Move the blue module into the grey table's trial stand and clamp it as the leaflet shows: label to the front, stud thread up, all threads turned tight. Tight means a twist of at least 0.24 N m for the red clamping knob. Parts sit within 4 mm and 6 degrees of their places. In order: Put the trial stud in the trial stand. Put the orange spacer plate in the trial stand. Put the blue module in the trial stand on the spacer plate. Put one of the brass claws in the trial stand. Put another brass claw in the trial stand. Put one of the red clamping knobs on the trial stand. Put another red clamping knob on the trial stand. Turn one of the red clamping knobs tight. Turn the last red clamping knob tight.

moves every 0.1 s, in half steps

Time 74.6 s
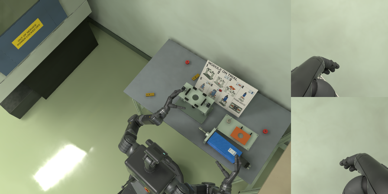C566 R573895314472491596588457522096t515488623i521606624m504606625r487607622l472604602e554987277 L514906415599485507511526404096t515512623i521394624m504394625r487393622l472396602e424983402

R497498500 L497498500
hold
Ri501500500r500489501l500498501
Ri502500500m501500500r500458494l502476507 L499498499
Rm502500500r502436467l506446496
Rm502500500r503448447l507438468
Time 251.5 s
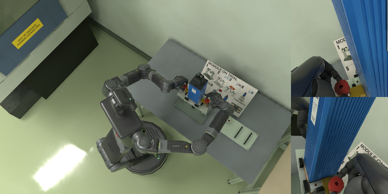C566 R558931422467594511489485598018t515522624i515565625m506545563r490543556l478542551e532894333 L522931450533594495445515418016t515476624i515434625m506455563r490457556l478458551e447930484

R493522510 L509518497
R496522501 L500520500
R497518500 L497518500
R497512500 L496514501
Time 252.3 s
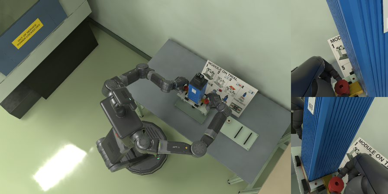C566 R558937423468594514500485599018t515522624i515565625m506545563r490543556l478542551e532897330 L523936450532594491436515424016t515475624i515433625m506455563r490457556l478458551e443931486

R496500499500536500500t501515497i502487496e495486455 L499500501499536499500
R496500499500534500500t502516497i502485496 L499500501499536499500
R496500499500534500500t502518496i502483495 L497500503500536500500
R496500499500536500500t503519495i503482494 L497500503500534500500
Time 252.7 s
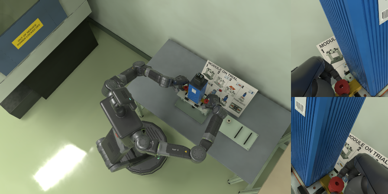C566 R558937423472594521522486596017t514523624i515565625m506545563r490543556l478542551e531894322 L523936450529594484421515441016t516475624i515433625m506455563r490457556l478458551e437931491

R496500499499536499500 L499500501500534500500e474506517
R494500500499536499500 L499500501500536500500
R494500500500534500500 L499500501500536500500
R493500498500534500500 L497500503499534499500
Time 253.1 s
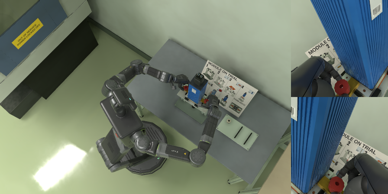C566 R558937422478594526544486589017t514523624i516565625m506545563r490543556l478542551e529890317 L523936450524594478409514461016t515475624i515433625m506455563r490457556l478458551e433931494

R493500498501534499500e495468486 L496500501499532499500
R493500501501522499500 L496500501499522499500
L497500500500510500500
L497500500
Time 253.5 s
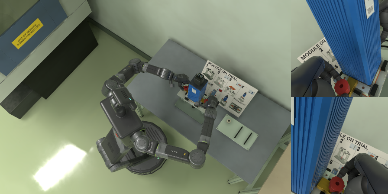C566 R558937422482594529555485582017t513523624i516565625m506545563r490543556l478542551e528886314 L523936450522594474405514473016t516474624i515433625m506455563r490457556l478458551e430931496

R496500501t505518496
hold
Rt503509498i501490497 Lt500492498i502509498
Rt499500500i500499500 Lt499500500i500501500
Rt499499500i500501500 Lt500501500i500499500
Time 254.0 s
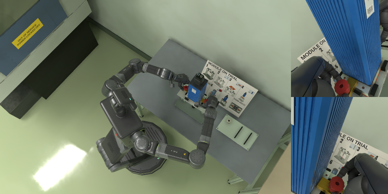C566 R558937422481594529555485582018t513523624i516566625m506545563r490543556l478542551e528886314 L523936450522594474405514473017t516475624i515432625m506455563r490457556l478458551e430930496

Rt500499500i500501500 Lt500502500i500499500
Rt500498500i500502500 Lt500502500i500498500
Rt500497500i500502500 Lt500503500i500498500
Rt501491500i500511500m500499504r500500503l500499503 Lt500508500i500491500m500501504r500502504l500502503
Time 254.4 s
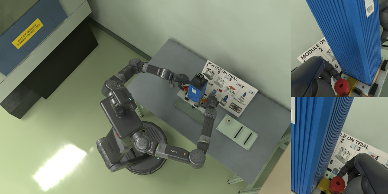C566 R558937422481594529555485582021t513520624i516568626m506545563r490543556l478542551e529886315 L523937450522594474405514473020t515477624i515429625m506455563r490457556l478458551e430931496

Rt502493500m500498507r500499504 Li500492500m500501506l500501503
Rt502497500m500498507r501497505l501498506 Lm500500506r500502507l501502506
Rm500499507r500498505 Lm500500506l500500504
Rr500500504l500500503 Lm500500505
